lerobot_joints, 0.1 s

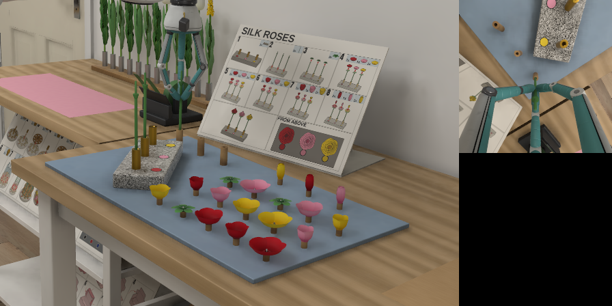R joints 90 0 -87 35 -94 90 100, 695 57 131, 0 0 -100, -41 91 0, 2, tips 0 -8 199, 6 4 199, -6 4 199. Torso joints 349. Base. Camera -320 -1257 515, 64 71 -30, 76 -65 5
{"j1.pos": 90.3, "j2.pos": 0.3, "j3.pos": -87.0, "j4.pos": 34.8, "j5.pos": -93.7, "j6.pos": 90.0, "j7.pos": 100.5, "grip.pos": 1, "thumb_x.pos": 0.0, "thumb_y.pos": -7.8, "thumb_z.pos": 198.6, "index_x.pos": 6.0, "index_y.pos": 3.7, "index_z.pos": 199.0, "middle_x.pos": -6.1, "middle_y.pos": 3.6, "middle_z.pos": 198.9, "t1.pos": 349.2, "forward.pos": 0.0, "left.pos": 0.0, "turn_left.pos": 0.0}

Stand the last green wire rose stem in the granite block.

{"j1.pos": 92.0, "j2.pos": 0.5, "j3.pos": -86.5, "j4.pos": 35.3, "j5.pos": -93.1, "j6.pos": 91.8, "j7.pos": 100.8, "grip.pos": 0, "thumb_x.pos": 0.0, "thumb_y.pos": -2.2, "thumb_z.pos": 196.6, "index_x.pos": -1.7, "index_y.pos": -1.2, "index_z.pos": 196.1, "middle_x.pos": 1.8, "middle_y.pos": -0.9, "middle_z.pos": 195.0, "t1.pos": 349.3, "forward.pos": 0.0, "left.pos": 0.2, "turn_left.pos": 0.0}
